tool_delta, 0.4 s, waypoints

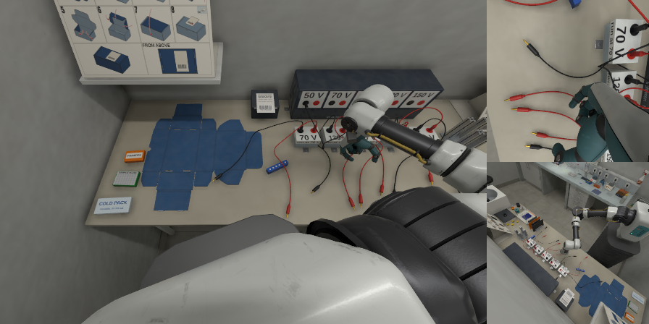R 396 588 341, 62 64 -45, -45 76 47, 43, tips 15 7 118, 15 87 120, 6 44 74, -10 41 66, -21 39 60. Base. Head -20 60. Camera 714, 0 87 49, 100 0 0

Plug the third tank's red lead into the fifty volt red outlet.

R518471563489505417501t499500501i500499499m500500500r500500499l499500500 B500500500 E501499
